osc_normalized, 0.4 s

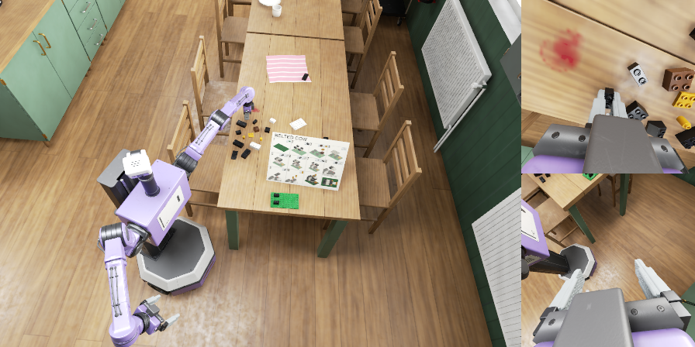R 402 -420 1082, 17 62 -77, 96 -27 0, 94. L 138 843 771, 0 0 -100, 49 -87 0, 14. Base. Camera 786 -542 2431, -19 51 -84, 91 41 4

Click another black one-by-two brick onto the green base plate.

[0.000, 0.000, 0.000, 0.000, 0.000, 0.000, -1.00, 0.205, -0.361, 0.223, -0.002, -0.002, -0.013, 0.99, 0.000, 0.000, 0.000]
